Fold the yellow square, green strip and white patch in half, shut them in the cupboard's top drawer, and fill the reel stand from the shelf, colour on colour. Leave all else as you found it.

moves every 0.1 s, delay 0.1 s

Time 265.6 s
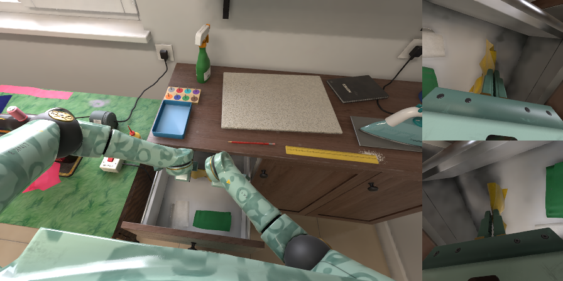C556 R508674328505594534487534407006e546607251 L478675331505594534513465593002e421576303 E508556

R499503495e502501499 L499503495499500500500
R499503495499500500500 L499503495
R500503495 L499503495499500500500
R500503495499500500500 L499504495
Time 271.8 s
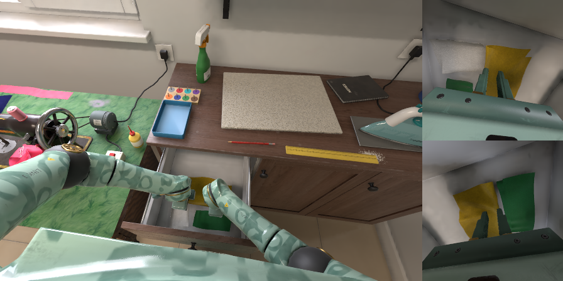C556 R505693304502599516486516402020e547609246 L475694308503599516514484598020e422589293 E508556

R499487493e502504487 L500486493
R499484493e498504483 L499483494e494490507
R499479495e500504486 L500479495e494486510
R499480497 L500480497e495487509
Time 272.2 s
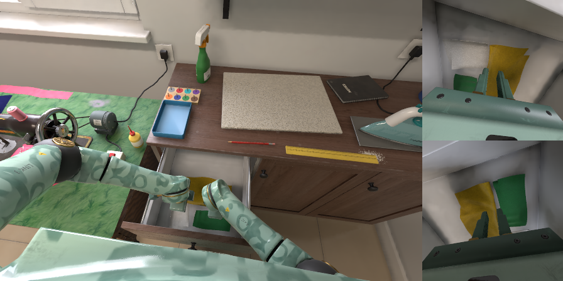C556 R505686301502599516486516402020e549610241 L475687305503599516514484598020e418586295 E508556

R500489498 L499490498499499501500e498493505
L500497499
L500500500500500500500
hold
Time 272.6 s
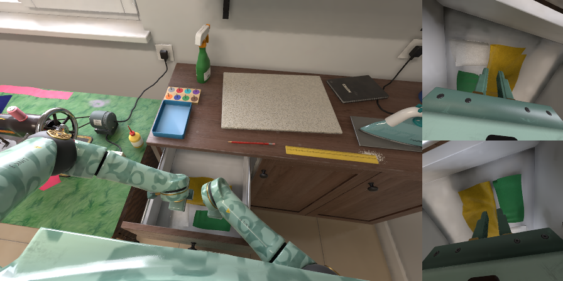C556 R504682301503599516486516402020e550611239 L474683304502599516513484598020e417583297 E508556

hold
hold
hold
R500500501 L501499501
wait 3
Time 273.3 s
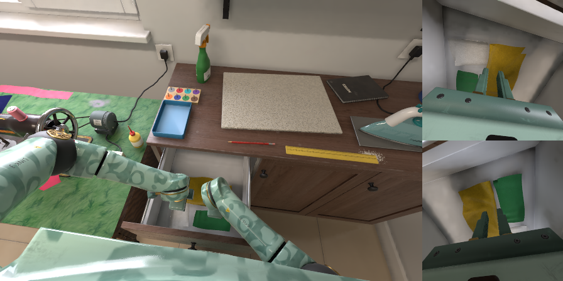C556 R504682301503599516486516402020e549611239 L475683304502599516513484598020e417583297 E508556

R500494500 L500495500
R500487500e499501495 L500489500
R500478500500499501500e498502492 L501480500
R500470500e503501496 L501473500
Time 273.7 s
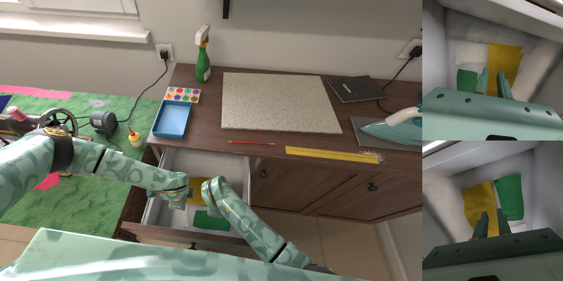C556 R504678301502599516486516402020e549611238 L475680304502599516514484598020e416581298 E508556

R501466499e508500503 L500469501
R503464500e511500507 L500467501
R507466499e514500507 L498467500499500500500
R511468497500500499503e517500507 L495468499499500500503
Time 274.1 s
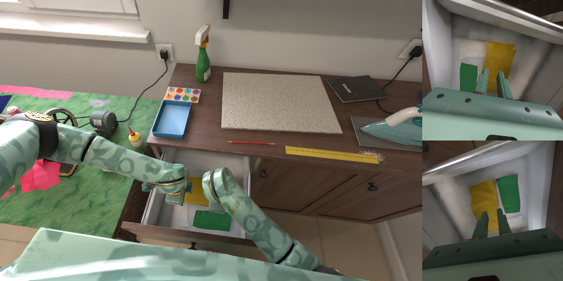C556 R505663301501599516486516402020e553611238 L475666305502599516514484598020e412574301 E508556

R517471495501500499500e522499505 L491470499499500500500
R522473494e526499503 L488471499
R525474494502500500500e529498502 L484472498498499501500
R527476493502500499503 L481473497497499501503
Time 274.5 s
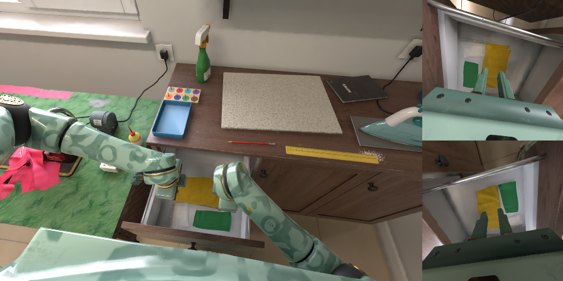C556 R513650299502598518486518403023e562611239 L470653305502599515514485598023e406565303 E508556

R528476493502500499500 L480474497
R528476493502500499500 L479474498498500500500
R528476493502500499500 L479474498498500500500e478477492
R528476493502500499503 L480473497498500501503
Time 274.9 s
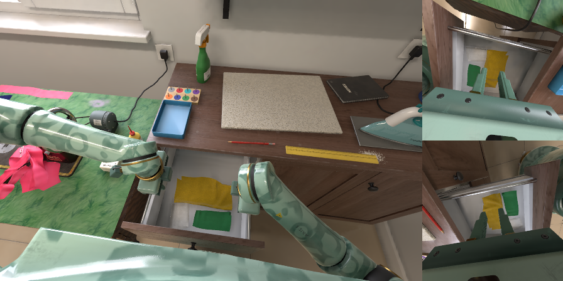C556 R525640296502598522487522403026e575610239 L461641304502599512514488598026e396556301 E508556

R527476493 L480474497498500501500
R526478494501500499500e529488504 L481476497498500500500
R519484495501500499500e523490503 L486483498
R512489497e515493502 L492489499499500501500
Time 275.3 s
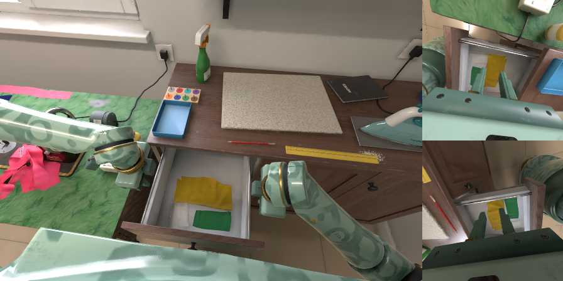C556 R536630293503597525487525404029e587606240 L453631303502600509514490599029e386547295 E508556

R506495499e507497501 L496495500499500501500
R503499500e503499501
R501500499500500500500e501500500
hold
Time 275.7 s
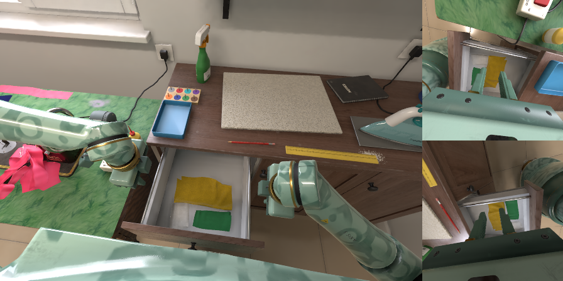C556 R538628292503597525487525404029e591604240 L451629303501600509514491599029e384545294 E508556

hold
hold
L501500498499501499500
L504501494497502498500
L509503488495504496500
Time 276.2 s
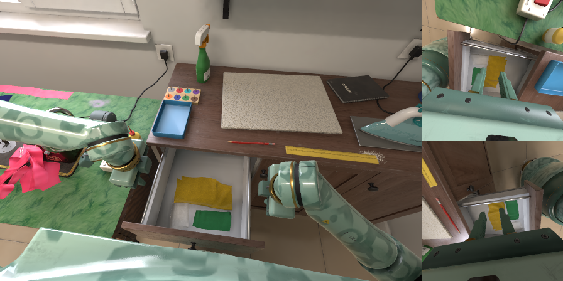C556 R538628292503597525487525404029e591604240 L451629303502600508514492599029e384545294 E508556

L514504483493507494500
L518504477490510491500e499512496
L523503472488511488500e498515494
L527502468487512485500e498517493
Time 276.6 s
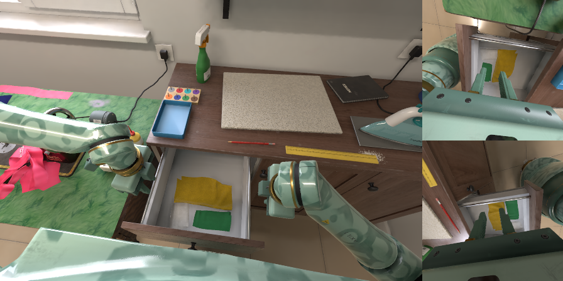C556 R538628292503597525487525404029e591604240 L457630295511599497524501597029e384548293 E508556

L532498465486513481500e498518492
L536493465486513477500e497520489
L539487466487512473500e497521487
L541482469489509470500e496521485
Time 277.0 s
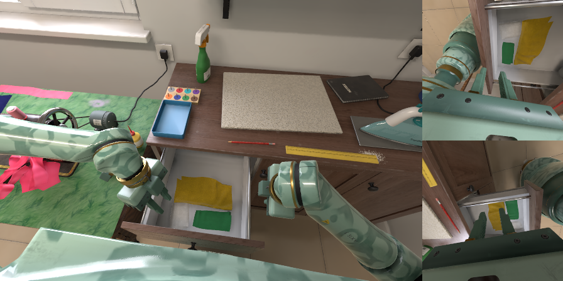C556 R538628292503597525487525404029e591604240 L470629281533590473543510590029e383556290 E508556

L542476475491505467500e495522482
L541471485494501465500e494522479
L538468496497495464500e494522477
L534467508500489465500e493521474
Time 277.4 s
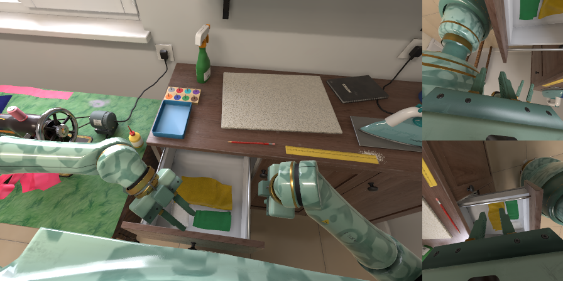C556 R538628292503597525487525404029e591604240 L488619271567562459554499584029e382566283 E508556

L527468521504483468500
L520472534508477472500
L514476545512471476500e497521469
L508479553516466482500e500522470
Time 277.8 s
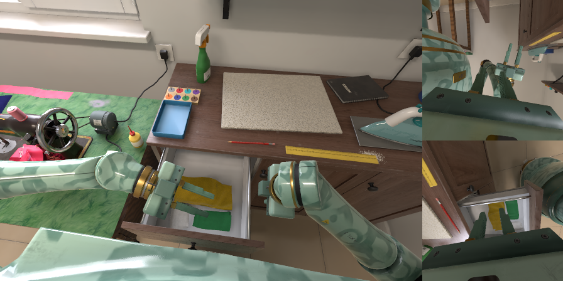C556 R538628292503597525487525404029e591604240 L500606279595525480526474593029e380574272 E508556

L502483555517463490500
L494489553515463497500e508526469
L484498548512464505500e510525467
L474511540508466513500e511523466
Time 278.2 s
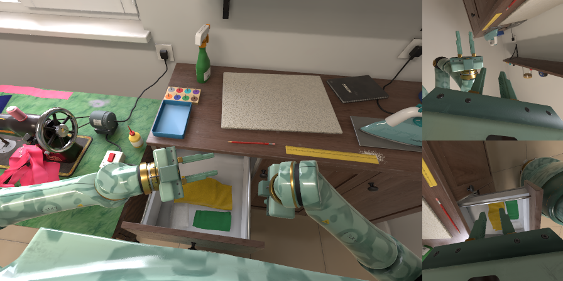C556 R538628292503597525487525404029e591604240 L501598302594507534474453584029e381584261 E508556

L467522530504470519500e511521465
L462531520499474524500e512519464
L459537508495479527500e512515464
L458540497491485528500e511512464
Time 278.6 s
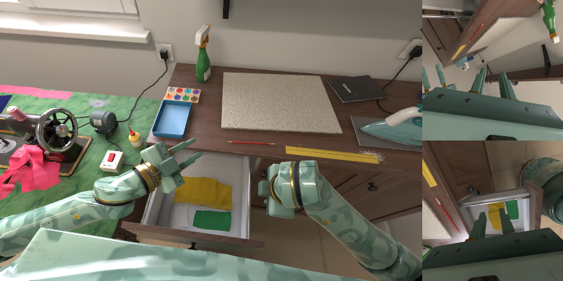C556 R538628292503597525487525404029e591604240 L488607316566526570456438565029e385592247 E508556

L459540487488490528500e511509465
L461539479486495528500e510507467
L465535473485499526500e510505469
L468531470485502523500e509503471
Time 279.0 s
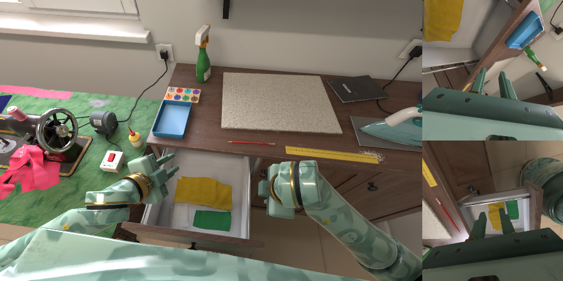C556 R538628292503597525487525404029e591604240 L470624311538559571474433570029e389595232 E508556

L472526469486504520500e508501474
L476521470487505517500e508500478
L479516473488506514500e507500481
L483512477490506511500e506500485
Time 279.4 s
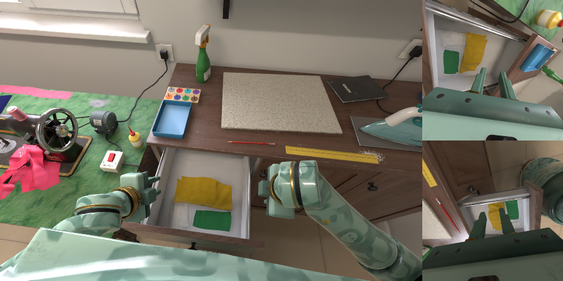C556 R538628292503597525487525404029e591604240 L458636298521581555497445583029e392595221 E508556

L488509481492505508500e505500488
L492505487494503506500e504500492
L495502493e503500496
L498501497498500501500e501500498
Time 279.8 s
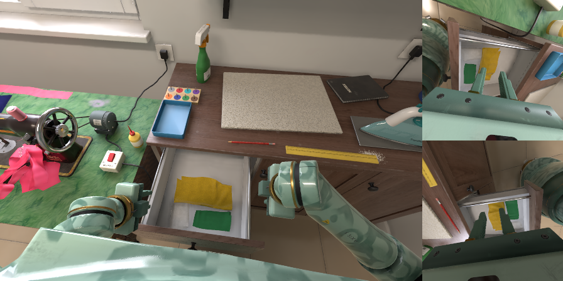C556 R538628292503597525487525404029e591604240 L452639290514589543510456589029e393594216 E508556

hold
L500500500500500500500
hold
L500500499500500500497
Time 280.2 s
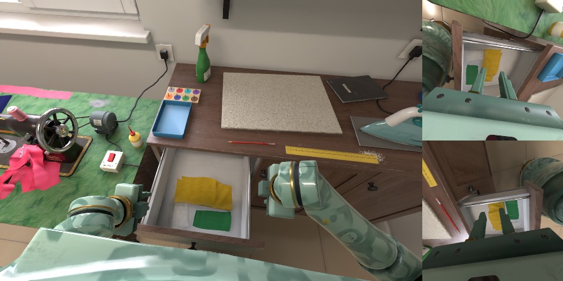C556 R538628292503597525487525404029e591604240 L452640290513590542510457590029e394595215 E508556

L499502496500500500497
L498504491500501500492
L496506484
L495508478500500500493
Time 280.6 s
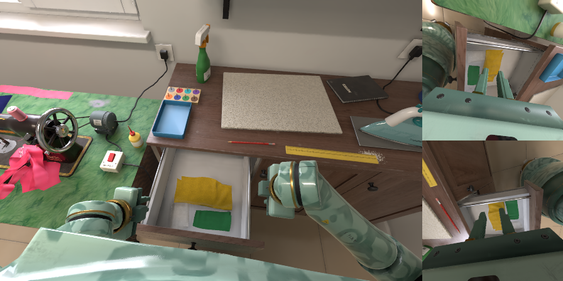C556 R538628292503597525487525404029e591604240 L451641287514590542511457590020e392593214 E508556

L494510476
L494510476500500500495
L494510477
L494510477501501500494
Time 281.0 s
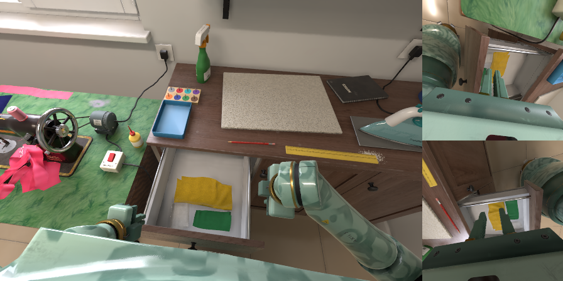C556 R538628292503597525487525404029e591604240 L449645277514590542511457590006e389586207 E508556

L495511479
L496514481500500500500
L497519487
L498522494
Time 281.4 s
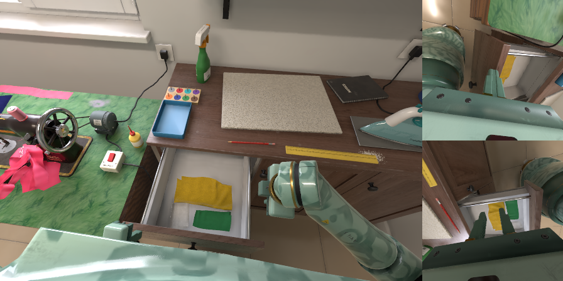C556 R538628292503597525487525404029e591604240 L447651268514590542511456589000e386579202 E508556

L499524499
L500523502
L500518502
L500511501
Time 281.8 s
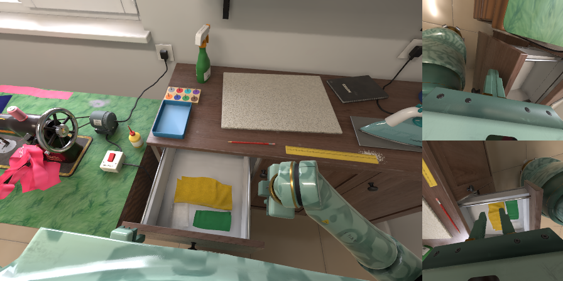C556 R538628292503597525487525404029e591604240 L446662268514590542511456589000e388582202 E508556

L500505500
hold
hold
L500500501
L500500502
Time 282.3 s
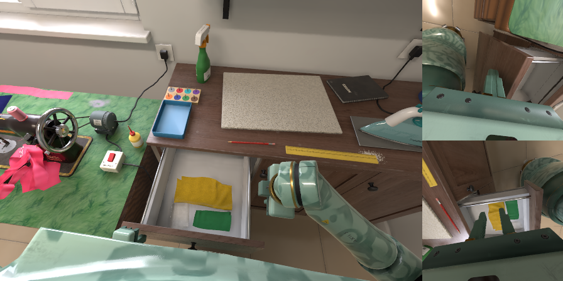C556 R538628292503597525487525404029e591604240 L446664268514590542511457589000e389583202 E508556

L501500503
L501499506
L501499509
L502499514
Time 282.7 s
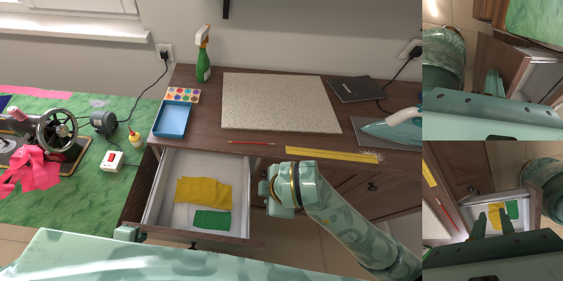C556 R538628292503597525487525404029e591604240 L447664270514590542511457590000e389584204 E508556

L502499517
L502499517501499500500
L502499516
L502499516502500500500
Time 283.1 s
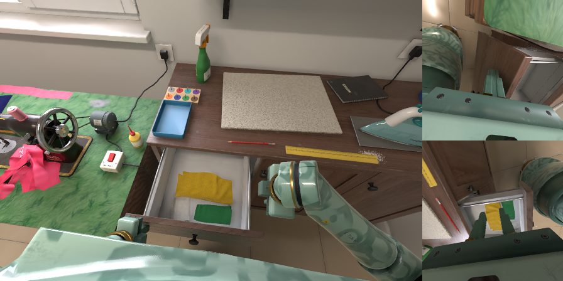C556 R538628292503597525487525404029e591604240 L448664276513590542510457590000e390588207 E508556

L502499517503500500500
L502499517503500500500
L502499516503500500500
L502499515
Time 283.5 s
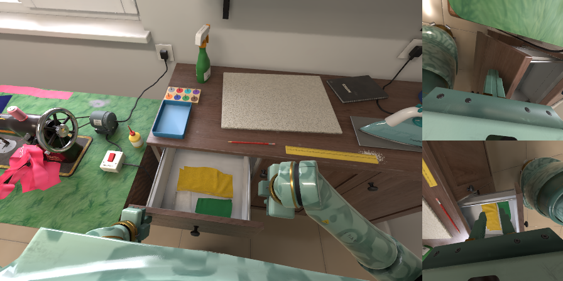C556 R538628292503597525487525404029e591604240 L448664283513589544511454588000e392591211 E508556

L502499516502500500500
L502499516503500500500
L502499516
L502499515502500499500
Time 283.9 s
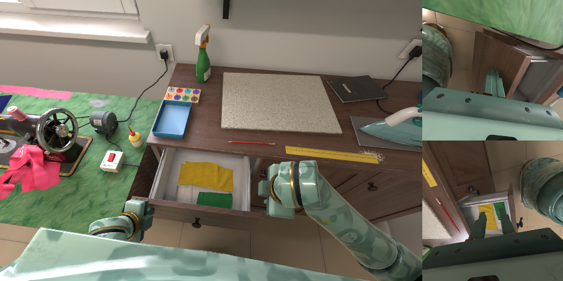C556 R538628292503597525487525404029e591604240 L449664289513587547510452587000e393594215 E508556

L502499515503500499500
L502499516503500500500
L502499516
L502499516502500500500
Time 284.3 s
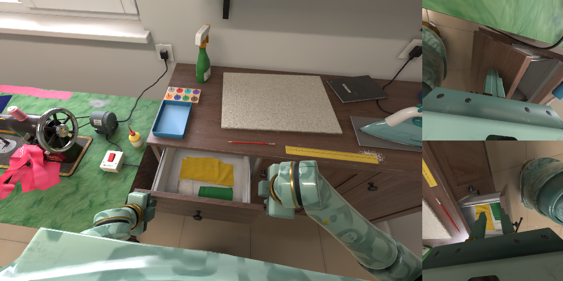C556 R538628292503597525487525404029e591604240 L450664296514586549510449586000e394596218 E508556

L502499515503500500500
L502499515503499500500
L502499515
L502498516502500500500
